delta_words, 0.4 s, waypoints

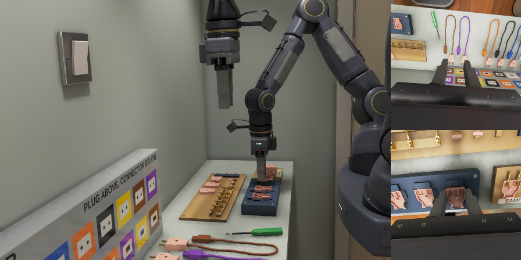R 181 359 1177, 0 100 0, 25 0 97, 34. L 55 91 796, 1 100 0, -25 0 -97, 30. Base. Camera 417, -1 18 98, 100 5 0

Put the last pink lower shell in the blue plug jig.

R down 5 tipaway 0 close 34 L right 0 B500500500
